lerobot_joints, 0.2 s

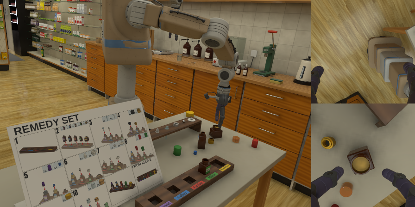R joints 82 29 -119 75 -56 1 65, 419 -296 79, -1 0 -100, 29 96 0, 63, tips 0 -40 146, 0 39 147. L joints -26 146 35 115 -60 40 -113, 344 324 417, 0 0 -100, 0 -100 0, 126, tips 0 75 146, 0 -74 147. Torso joints 685. Base. Camera -166 -1325 547, 24 91 -33, 97 -23 6
{"right_j1.pos": 81.8, "right_j2.pos": 28.7, "right_j3.pos": -119.4, "right_j4.pos": 74.8, "right_j5.pos": -55.9, "right_j6.pos": 1.5, "right_j7.pos": 65.1, "right_grip.pos": 50, "right_thumb_x.pos": 0.0, "right_thumb_y.pos": -40.1, "right_thumb_z.pos": 146.4, "right_index_x.pos": 0.0, "right_index_y.pos": 39.2, "right_index_z.pos": 146.8, "left_j1.pos": -25.6, "left_j2.pos": 146.3, "left_j3.pos": 34.8, "left_j4.pos": 115.0, "left_j5.pos": -59.9, "left_j6.pos": 40.4, "left_j7.pos": -113.3, "left_grip.pos": 100, "left_thumb_x.pos": 0.0, "left_thumb_y.pos": 74.5, "left_thumb_z.pos": 146.0, "left_index_x.pos": 0.0, "left_index_y.pos": -74.1, "left_index_z.pos": 146.5, "t1.pos": 685.2, "forward.pos": 0.0, "left.pos": 0.0, "turn_left.pos": 0.0}

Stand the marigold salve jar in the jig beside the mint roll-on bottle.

{"right_j1.pos": 81.5, "right_j2.pos": 28.9, "right_j3.pos": -119.5, "right_j4.pos": 74.7, "right_j5.pos": -55.4, "right_j6.pos": 1.2, "right_j7.pos": 64.8, "right_grip.pos": 50, "right_thumb_x.pos": 0.0, "right_thumb_y.pos": -40.1, "right_thumb_z.pos": 146.4, "right_index_x.pos": 0.0, "right_index_y.pos": 39.1, "right_index_z.pos": 146.9, "left_j1.pos": -25.6, "left_j2.pos": 146.3, "left_j3.pos": 34.8, "left_j4.pos": 115.0, "left_j5.pos": -59.8, "left_j6.pos": 40.4, "left_j7.pos": -113.3, "left_grip.pos": 100, "left_thumb_x.pos": 0.0, "left_thumb_y.pos": 74.5, "left_thumb_z.pos": 146.0, "left_index_x.pos": 0.0, "left_index_y.pos": -74.1, "left_index_z.pos": 146.5, "t1.pos": 685.2, "forward.pos": 0.0, "left.pos": 0.0, "turn_left.pos": 0.0}
